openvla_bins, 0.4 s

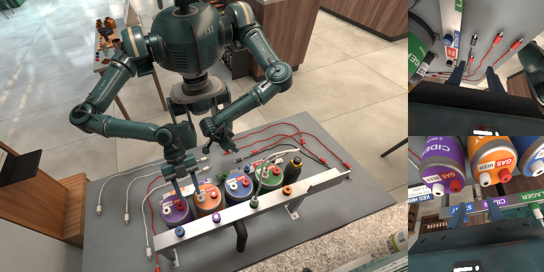R -49 189 673, 30 93 22, 93 -34 15, 48. L 130 43 915, 54 36 76, -41 -68 61, 48. Base. Camera 868, -10 -64 -76

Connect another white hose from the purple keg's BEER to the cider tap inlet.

128 128 128 128 128 128 112 128 128 128 128 128 128 112 129 77 128
